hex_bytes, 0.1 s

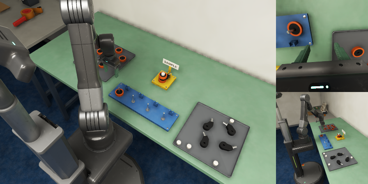R -149 883 864, 1 100 0, -82 1 58, 69. Base. Camera 982, 1 78 63, 100 -1 0

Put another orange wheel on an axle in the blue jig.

77990A82D8008008005F3800800800
